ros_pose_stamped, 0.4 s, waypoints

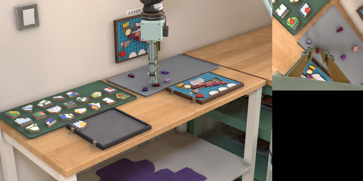R 681 88 49, 0 0 -100, 66 -75 0, 33. Camera -598 1236 723, 71 -58 -39, -64 -76 -2
pose: {position: {x: 0.6812, y: 0.0878, z: 0.0489}, orientation: {x: 0.937, y: 0.350, z: -0.002, w: 0.001}}
gripper: {position: 0.0331}

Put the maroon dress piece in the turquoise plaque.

pose: {position: {x: 0.6814, y: 0.0870, z: 0.0333}, orientation: {x: 0.937, y: 0.349, z: -0.002, w: 0.000}}
